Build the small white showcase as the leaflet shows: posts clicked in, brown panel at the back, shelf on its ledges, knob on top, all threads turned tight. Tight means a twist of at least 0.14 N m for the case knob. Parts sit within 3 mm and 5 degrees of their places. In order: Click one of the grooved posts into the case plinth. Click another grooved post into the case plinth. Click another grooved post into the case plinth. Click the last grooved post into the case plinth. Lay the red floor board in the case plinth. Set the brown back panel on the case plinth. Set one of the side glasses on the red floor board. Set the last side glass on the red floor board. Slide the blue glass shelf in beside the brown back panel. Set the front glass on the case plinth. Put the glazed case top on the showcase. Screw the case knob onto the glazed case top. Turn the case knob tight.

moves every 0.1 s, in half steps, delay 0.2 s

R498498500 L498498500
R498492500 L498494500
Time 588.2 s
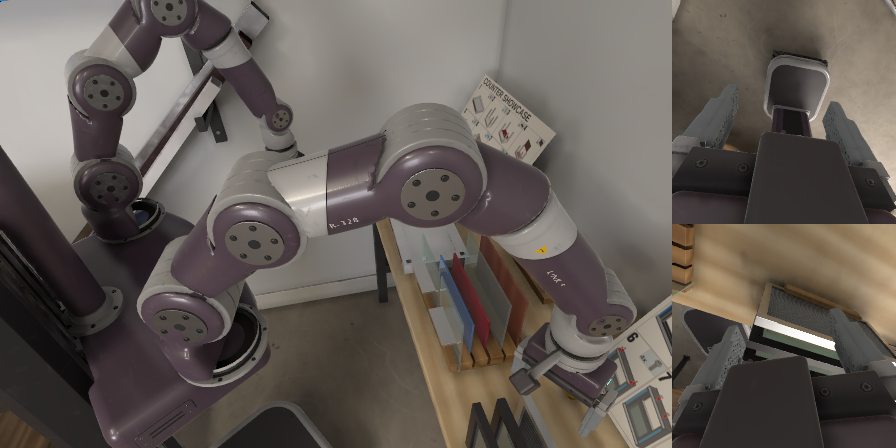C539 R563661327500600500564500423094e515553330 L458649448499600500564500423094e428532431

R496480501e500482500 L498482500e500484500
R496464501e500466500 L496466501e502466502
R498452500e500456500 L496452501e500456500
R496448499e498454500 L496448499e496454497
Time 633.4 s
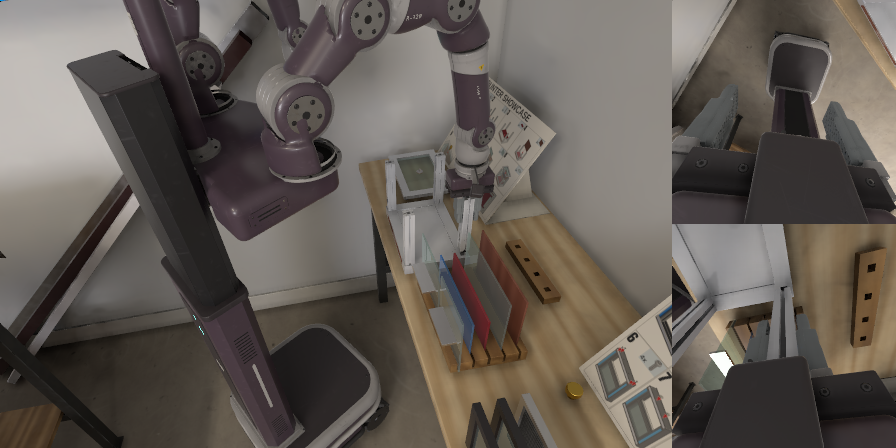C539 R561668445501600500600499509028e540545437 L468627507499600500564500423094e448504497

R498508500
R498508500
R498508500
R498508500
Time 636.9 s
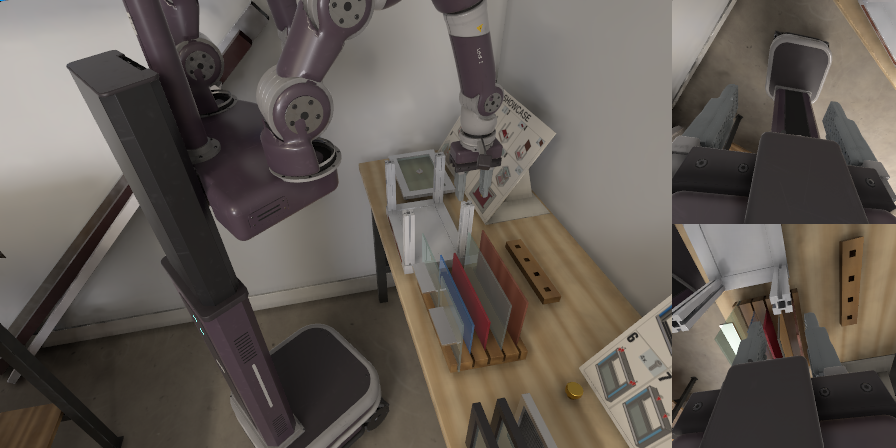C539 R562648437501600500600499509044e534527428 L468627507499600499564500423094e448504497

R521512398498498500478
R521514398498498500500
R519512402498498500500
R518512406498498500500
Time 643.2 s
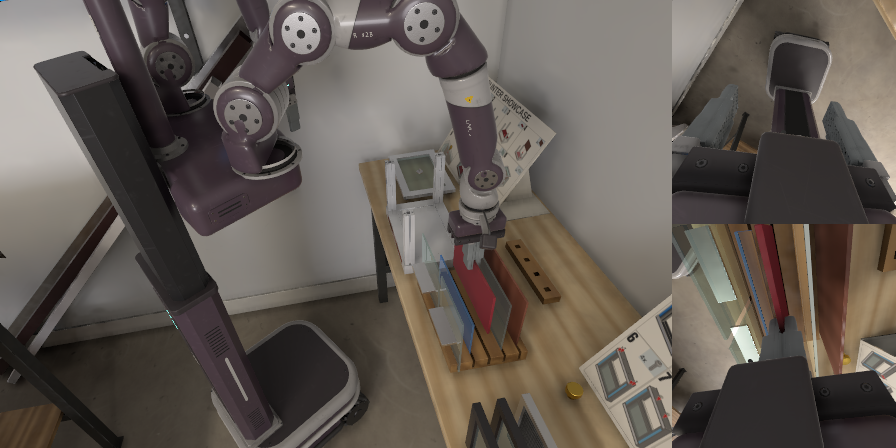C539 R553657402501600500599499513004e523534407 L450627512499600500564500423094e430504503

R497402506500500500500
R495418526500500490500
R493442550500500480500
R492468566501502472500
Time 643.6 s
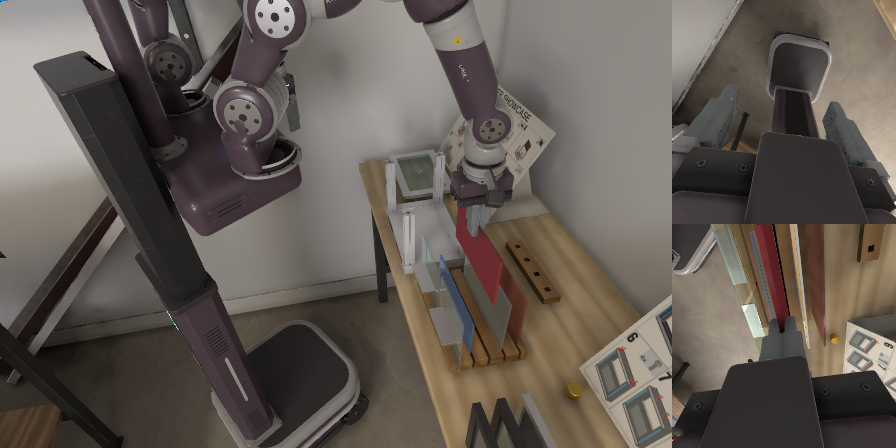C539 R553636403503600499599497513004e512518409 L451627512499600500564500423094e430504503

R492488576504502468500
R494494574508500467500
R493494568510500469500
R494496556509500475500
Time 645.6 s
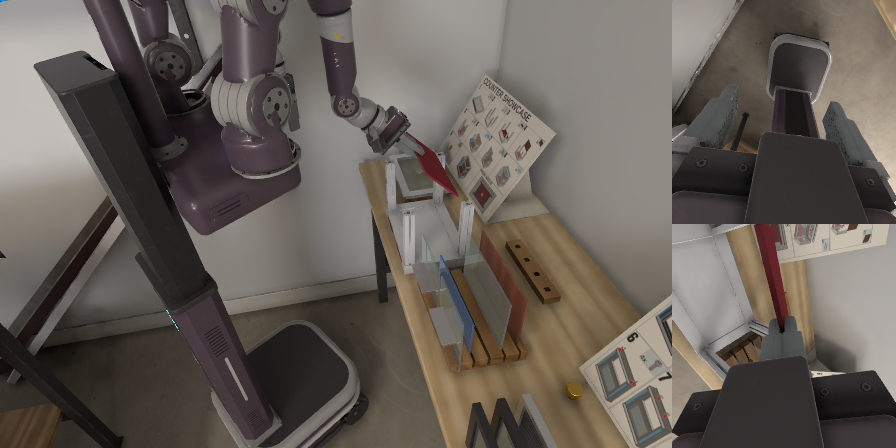C539 R536637474572569507569428506004e487529460 L450628513499600500564500423094e430504503

hold
hold
hold
hold
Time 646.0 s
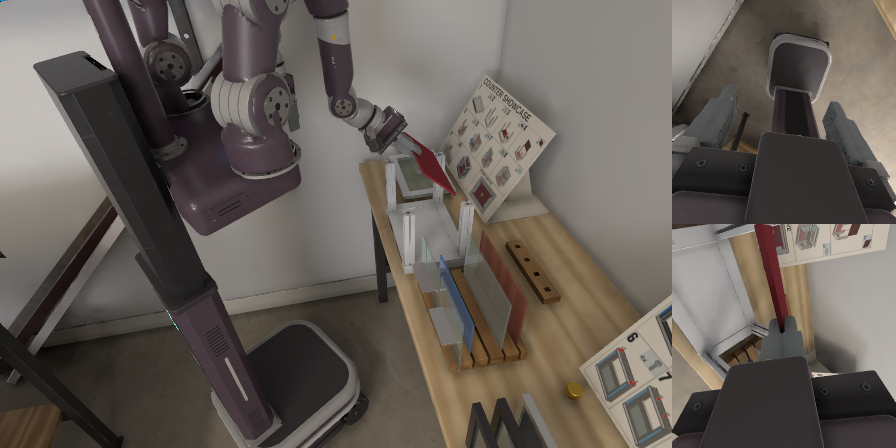C539 R536637475572569507569428506004e487529460 L450627512499600500564500423094e430504503

R499496496
hold
R498498498
hold
hold
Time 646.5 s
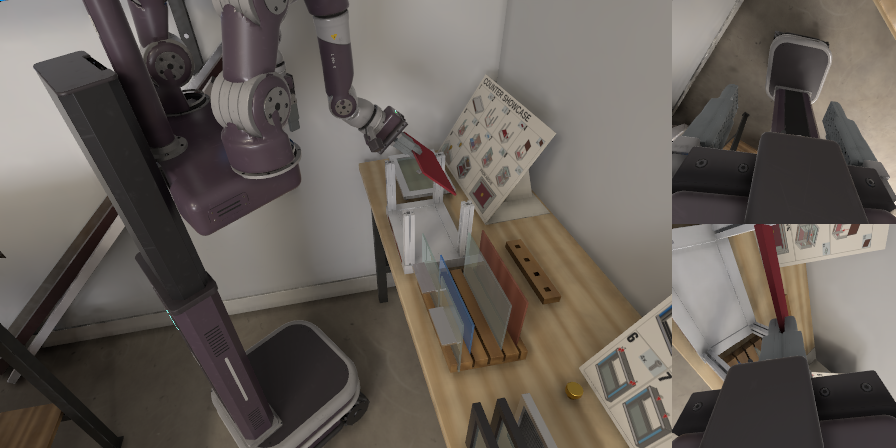C539 R536637475572569507569428506004e487529460 L450627512499600500564500423094e430504503

R496510497501500496500
R496526497501500494500
R494546499502500490500
R494560499502500488500
R494566497500500488500
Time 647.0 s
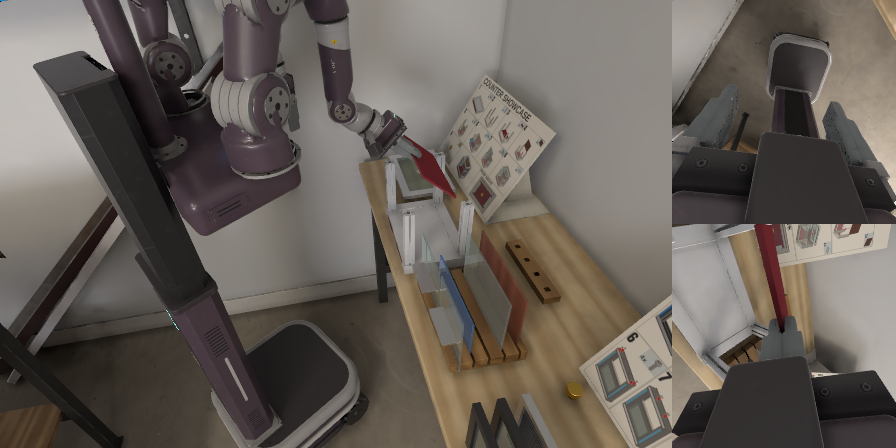C539 R536643475575566508566425506004e488537464 L450627512499600500564500423094e430504503

R493568497500500488500
R493568497502500490500
R494564499501500492500
R496562497501500494500
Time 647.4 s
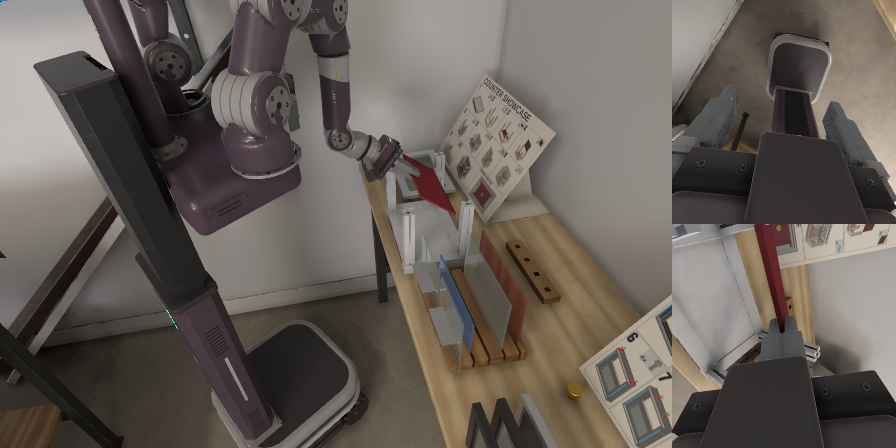C539 R535659475580559508559419505004e487556470 L450627512499600500564500423094e430504503

R498558498
R500556498
R500552498
R500544498
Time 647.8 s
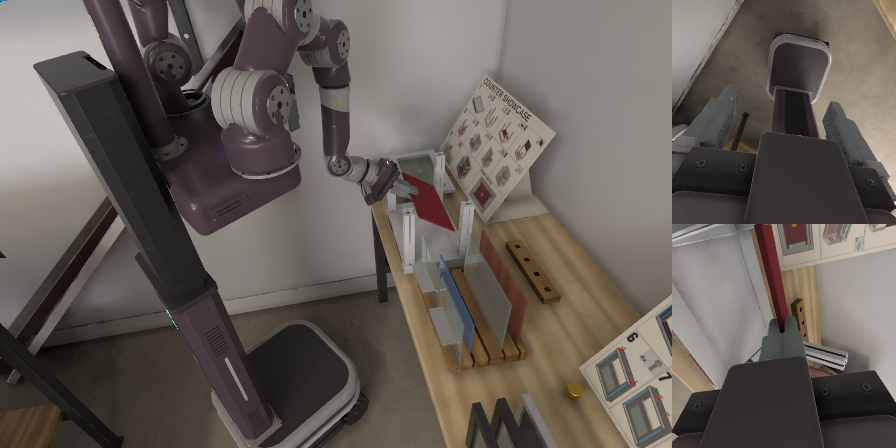C539 R535671474582557507557418504004e488571472 L450627512499600500564500423094e430504503

R498532498
R498516498
R498502500
hold
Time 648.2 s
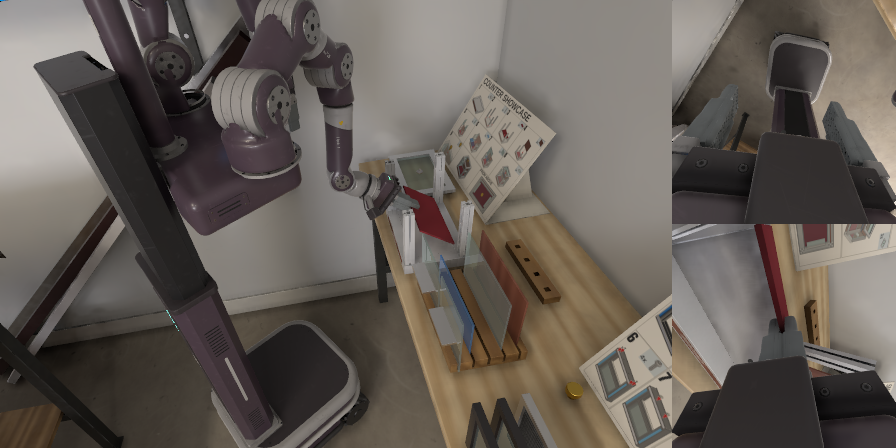C539 R535680474582557508557418504004e488578472 L450627512499600500564500423094e430504503

hold
R502504498
R504512499
R504516499
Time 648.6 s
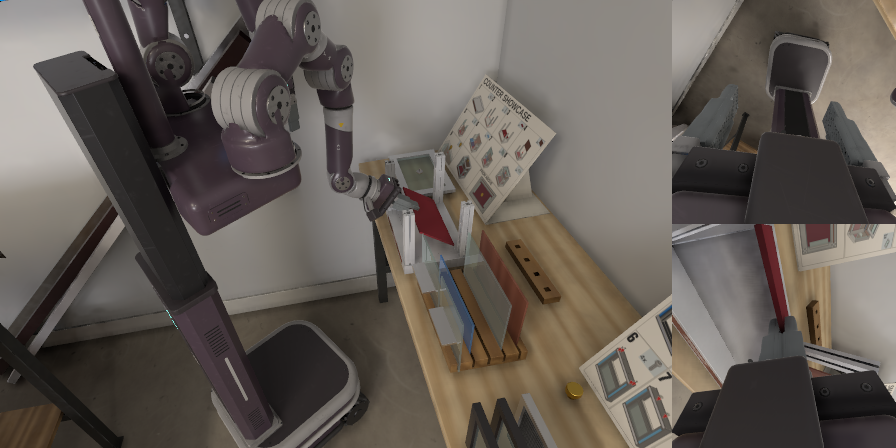C539 R535680475582557508557418504004e488579472 L450627512499600500564500423094e430504503

R504514501
R500512498
R498508498
hold
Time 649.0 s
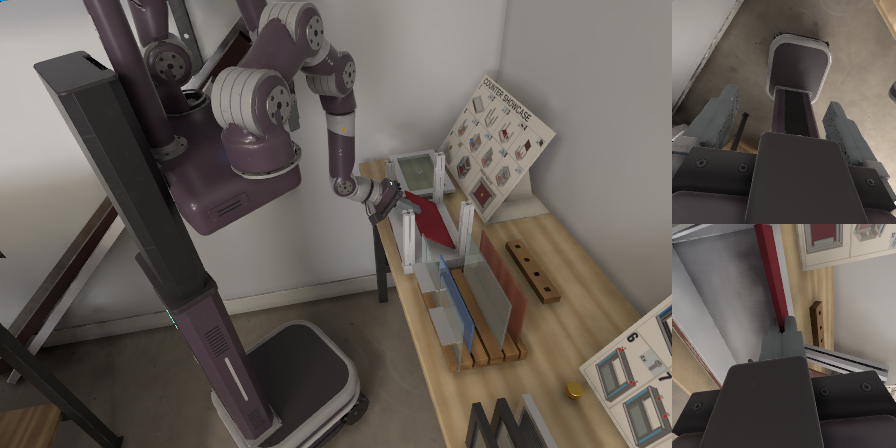C539 R537684475582557508557418504004e489583471 L450627512499600500564500423094e430504503

R500500500500500500528
hold
hold
hold
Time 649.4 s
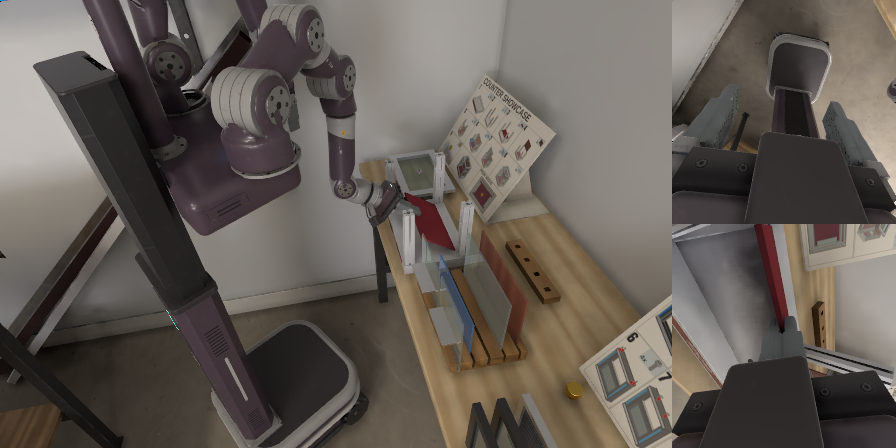C539 R536685475582557508557418504028e489583471 L450627512499600500564500423094e430504503

R496500499
R492506499499500504500
R486514497500500510500
R482520497499500514500
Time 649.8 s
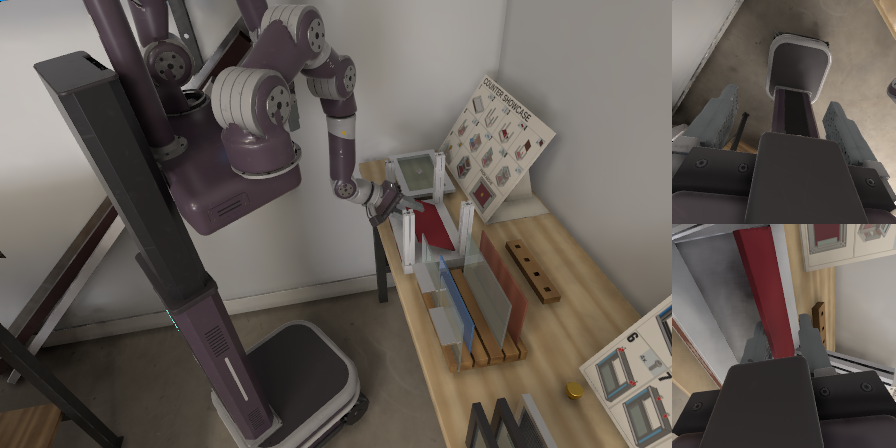C539 R536685475582557508557418505032e489583471 L450627512499600500564500423094e430504503

R482522497499500516500
R482520497499500516500
R482516497497500514500
R482510497498500510500
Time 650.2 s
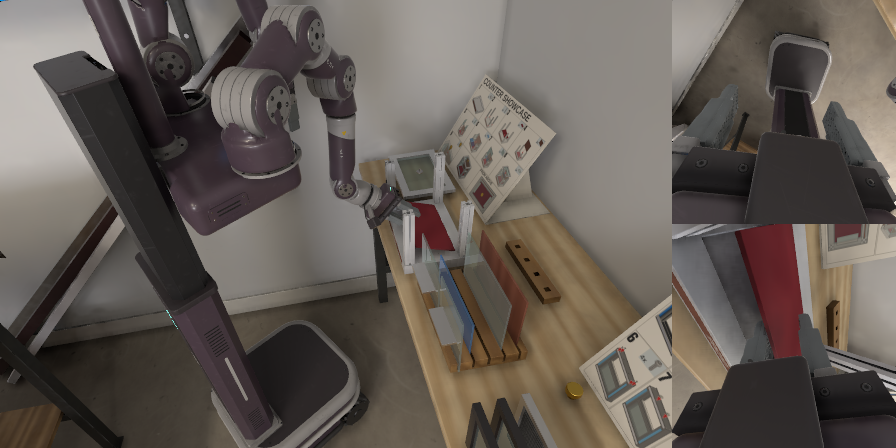C539 R533690474575566507565425505032e489583471 L450627512499600500564500423094e430504503

R482504497
R484500497
R484498497
R486498497
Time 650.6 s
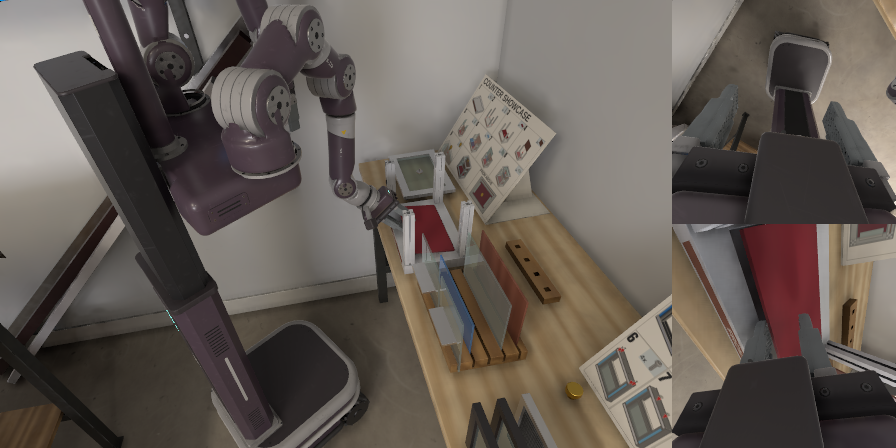C539 R529692474571570507570429506032e488583472 L450627512499600500564500423094e430504503

R490498498
hold
R498500500
hold
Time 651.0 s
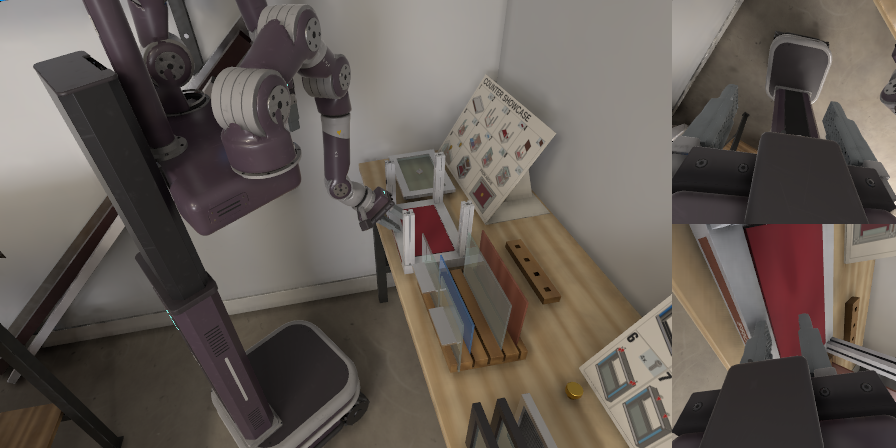C539 R526692474571570507570429506032e486583473 L450627512499600500564500423094e430504503

hold
R500484500
R500466500
R502440498500498502500
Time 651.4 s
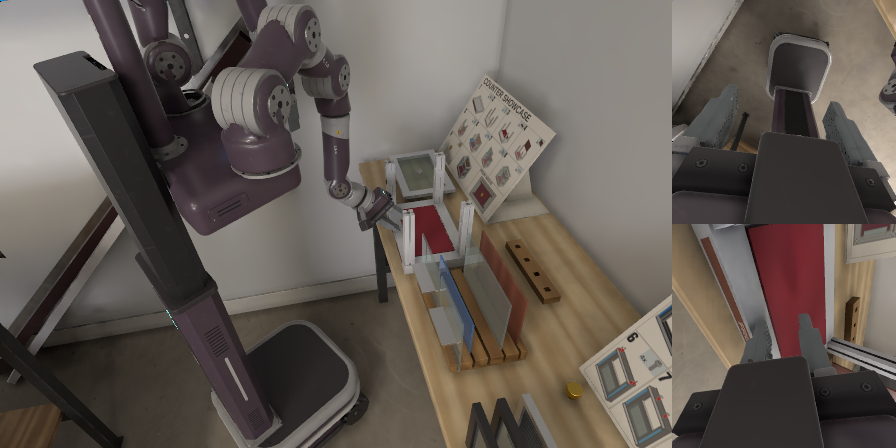C539 R526692474571570507570429506032e486582473 L450627512499600500564500423094e430504503

R504418499
R507404497
R509400496
R519404483502500502500
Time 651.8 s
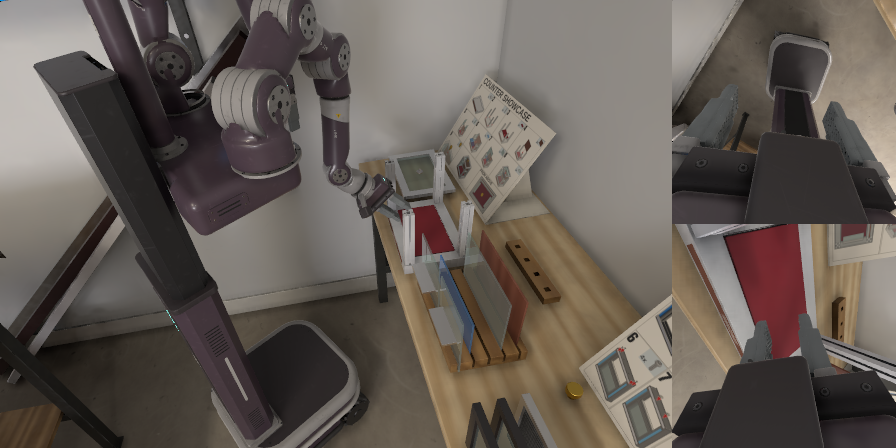C539 R527677474570571508571429507032e487565472 L450628512499600499564500423094e430504503

R531414467503498505500
R544430449505498505500
R553444437505498507500
R556450431504496509500e549442403
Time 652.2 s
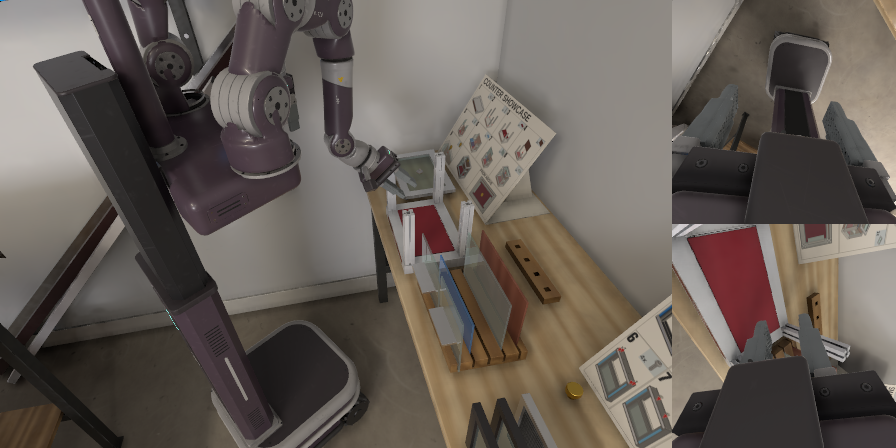C539 R532657469568573510572431506032e494544461 L450628513499600499564500423094e430504503

R556452431505496507500
R553452433505496507500
R550456438504496509500
R532470459e523470453 Le498500500
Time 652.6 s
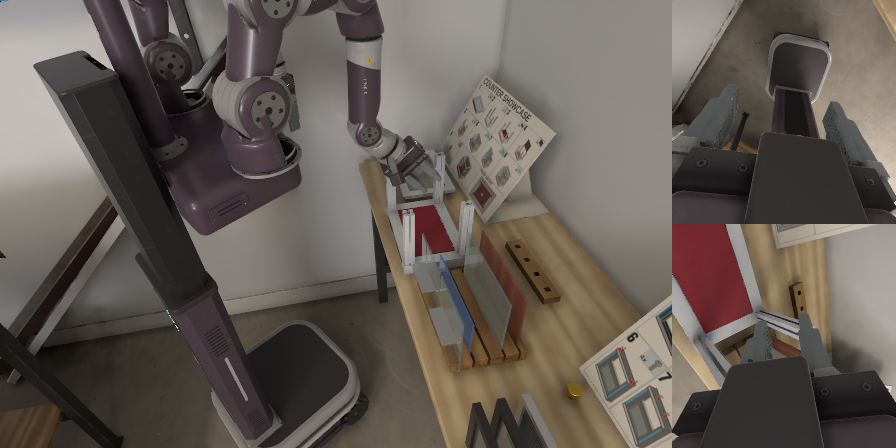C539 R545646454563576515577436506032e504532440 L450627512499600499564500423094e430504503

Re529488495 Le496500499
hold
hold
hold
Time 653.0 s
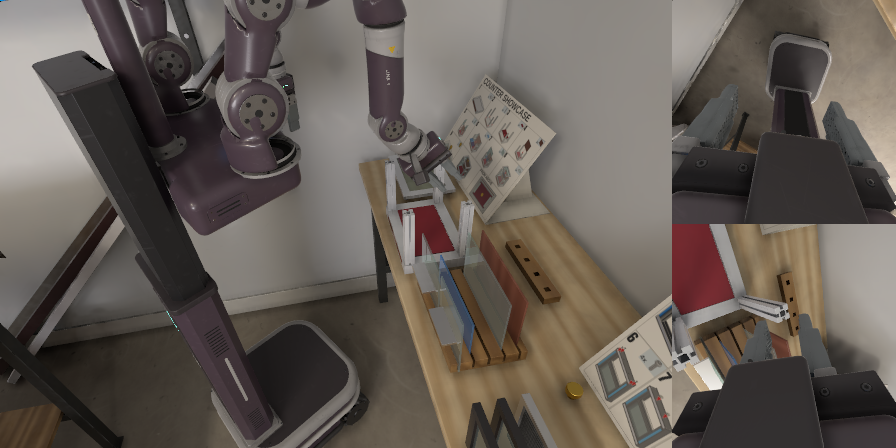C539 R550641447560578517579439506032e508528434 L450627512499600500564500423094e430504503

R496498497500500500497
R508496477497500506500
R529496444493502515500
R536504425489504524500
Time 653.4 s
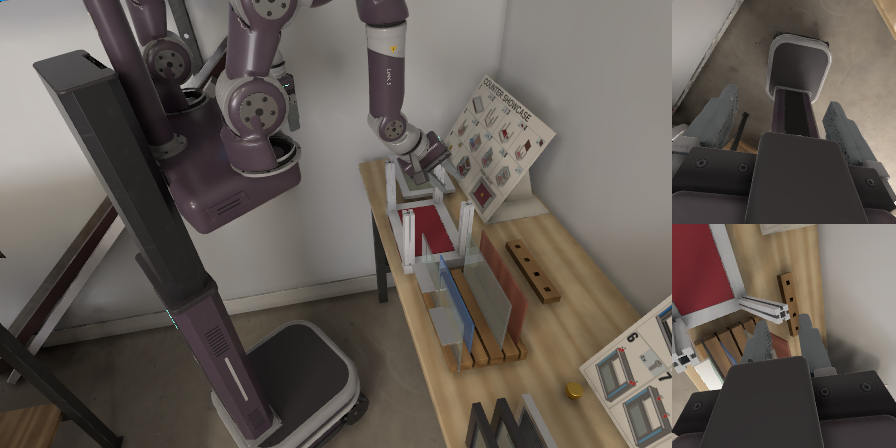C539 R551642446559579517579439507029e509527433 L450627512499600500564500423094e430504503

R533516423484504530500
R527522424484504532500
R526522428486502532500
R519516441491502527500
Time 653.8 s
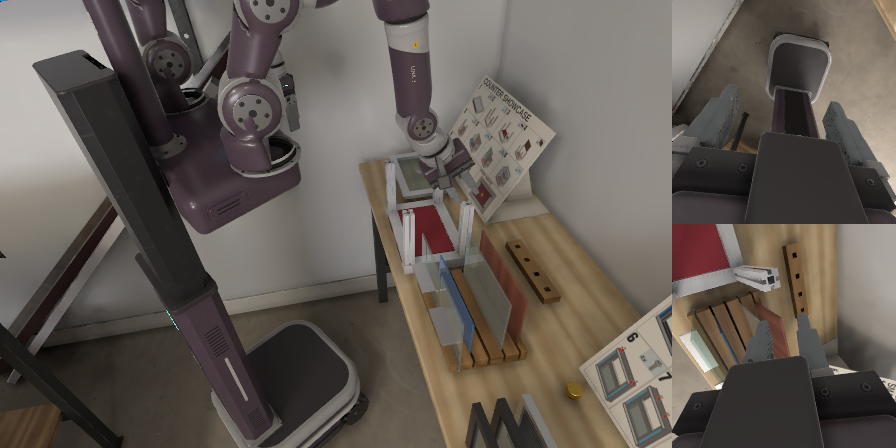C539 R558644431544590508589456510029e515526422 L450627512499600500564500423094e430504503

R511508461495500517500
R509504473496500511500
R508504471496500509500
R508504471498500510500
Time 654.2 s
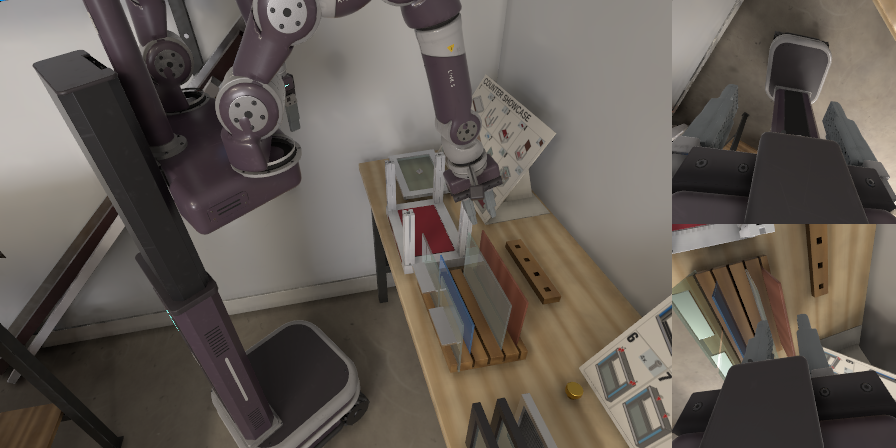C539 R563648420527596502596473512029e522528417 L451627512499600500564500423094e430504503

R508504477500500510500
R508504477500500510500
R514510460499500518500
R520516439499498526500
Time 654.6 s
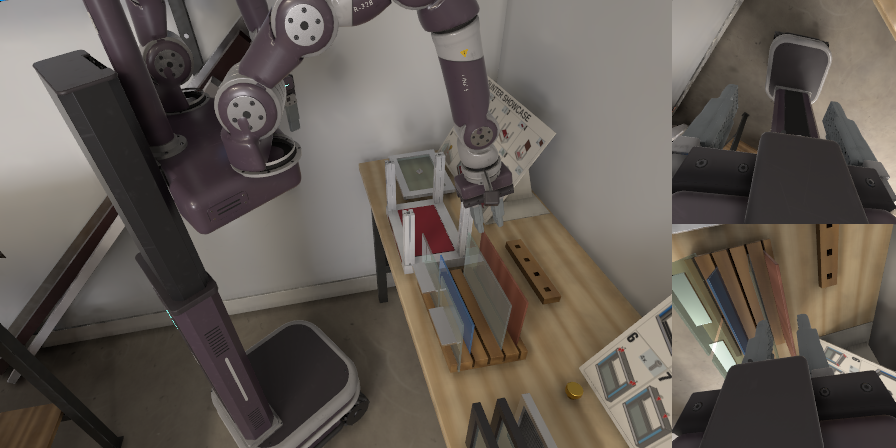C539 R565649414519598500597481512029e525530414 L450627512499600500564500423094e430504503

R519516444499498524500
R513510464501500516500
R503502482
hold
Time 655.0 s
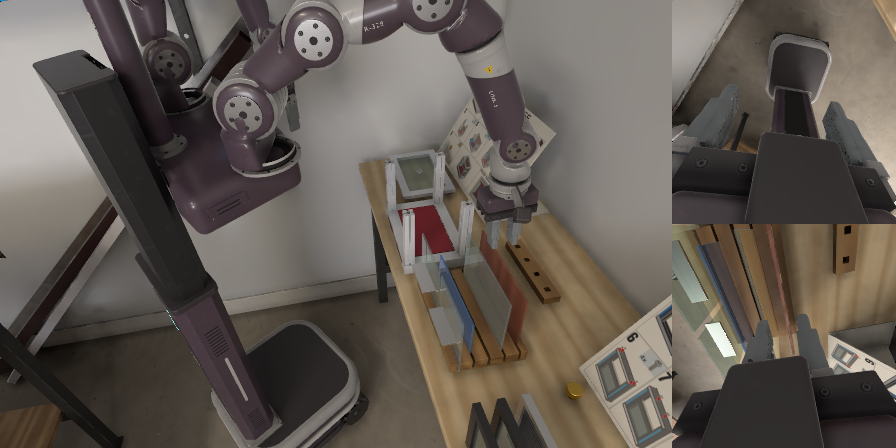C539 R569653403502600500599498513029e530538407 L451627512499600500564500423094e430504503

hold
R498498500
R500500500500500500491
R498508500498500500500
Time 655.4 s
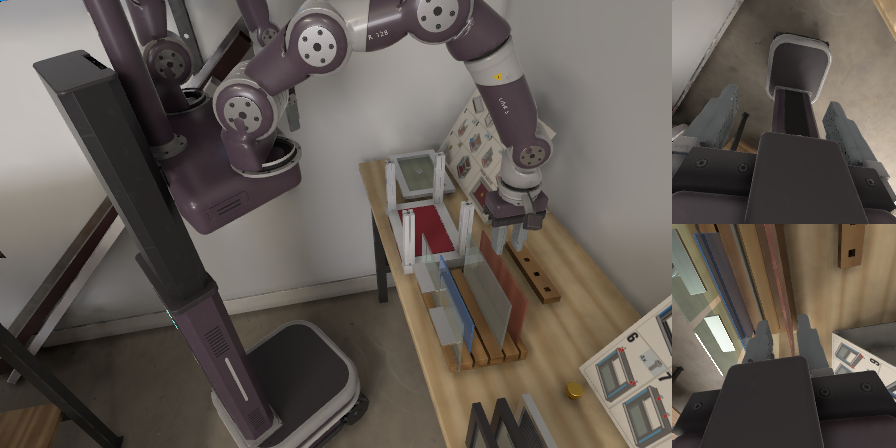C539 R569653402500600501599500512029e530538406 L450627512499600500564500423094e430504503

R496520501
R496538501
R496554499
R498562500
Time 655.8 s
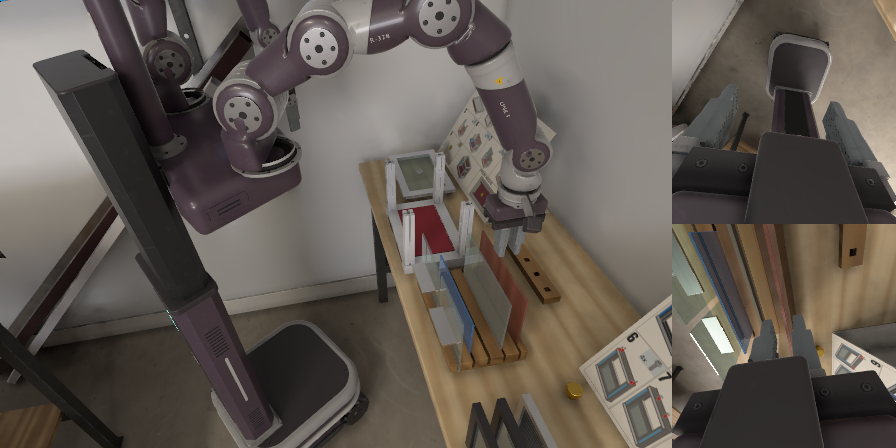C539 R569657402500600500599500512020e532542406 L451627512499600500564500423094e430504503

R498562500
R498556502
R498546502
R496532499
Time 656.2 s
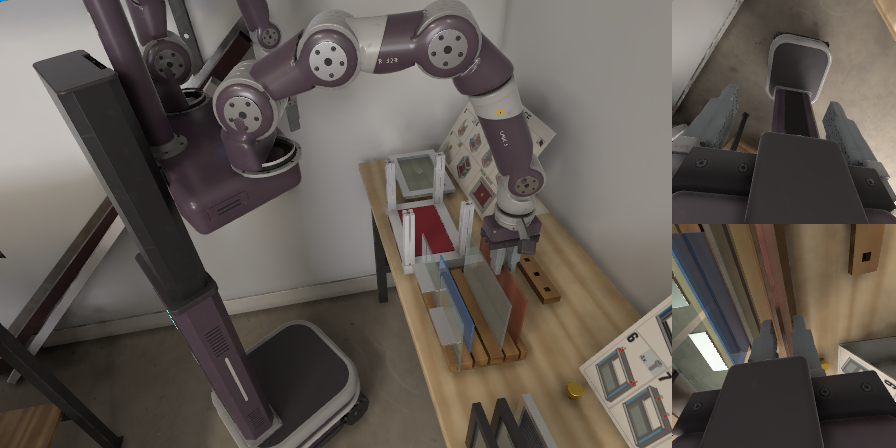C539 R569671402500600500599500512020e535555406 L451627512499600500564500423094e430504503

R496518499
R498508500
hold
hold
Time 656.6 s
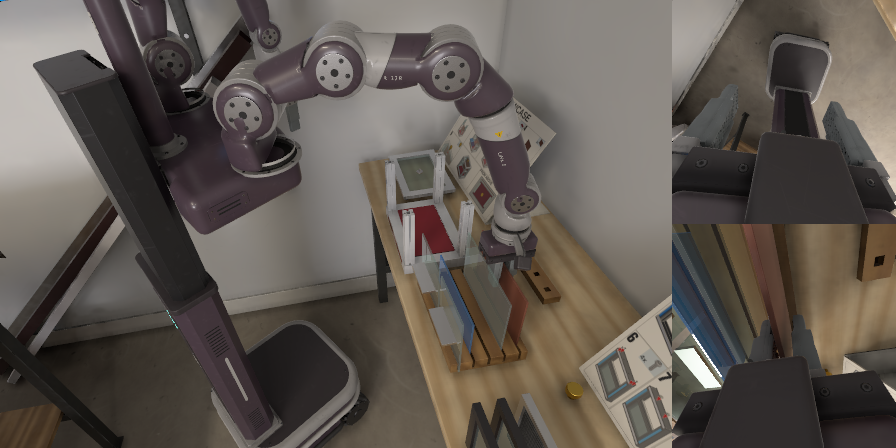C539 R569678402500600500599500512020e535560406 L450627512499600500564500423094e430504503

R496498501500500500480
hold
hold
R498496500
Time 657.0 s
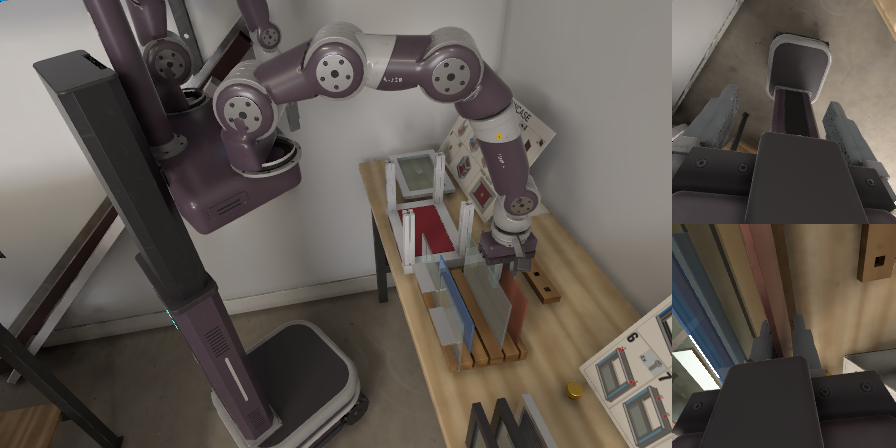C539 R569678402500600500599500512008e535560406 L450627512499600500564500423094e430504503

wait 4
R498496502
hold
R498496502
hold
hold
R496486501
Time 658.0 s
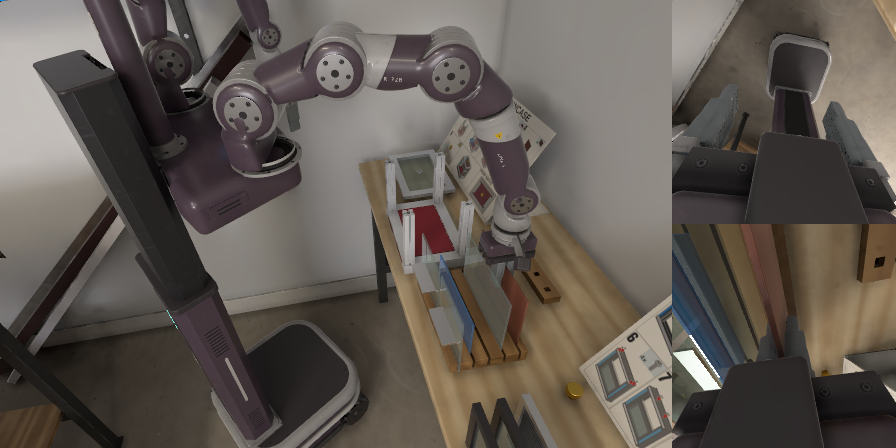C539 R569678402500600500599500512008e535560406 L450627512499600500564500423094e430504503

R496472501
R498452500
R498436500
R498428500
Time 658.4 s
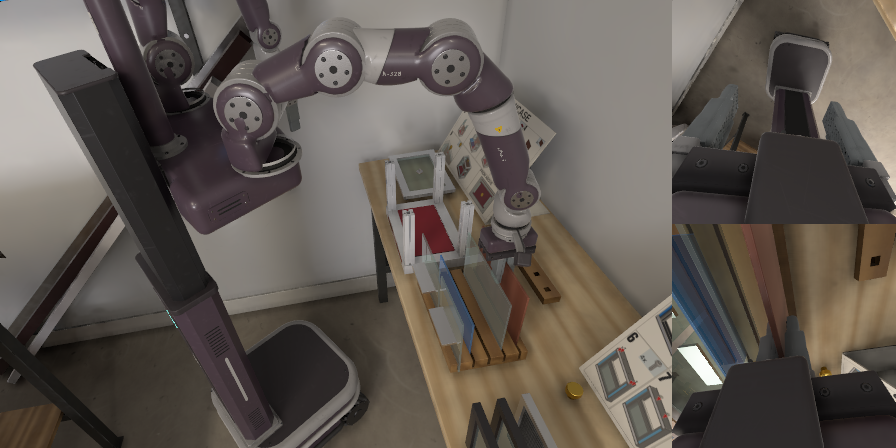C539 R569672402501600500599499512008e534554406 L451627512499600500564500423094e430504503

R498430500
R498446500
R498466500
R498484502
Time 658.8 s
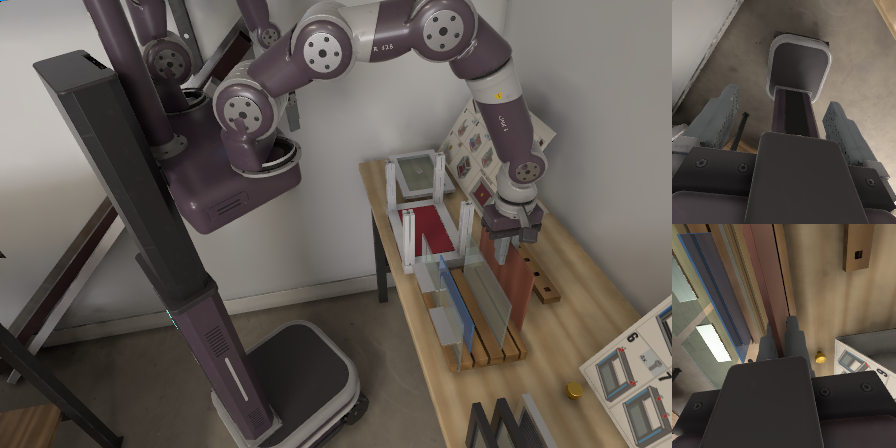C539 R569658402501600500599499512008e531542406 L450627512499600500564500423094e430504503

hold
hold
hold
R495482503
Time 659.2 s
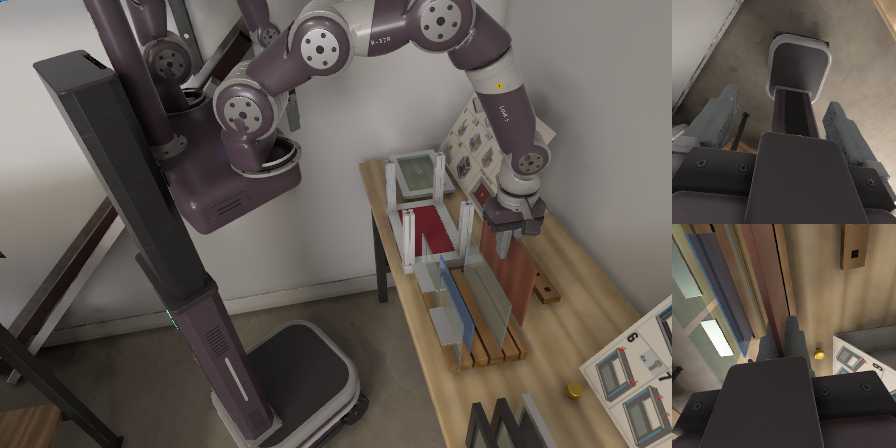C539 R569657402500600500599500512008e531541407 L451627512499600500564500423094e430504503

R497464507
R495438513
R494416519
R493402527
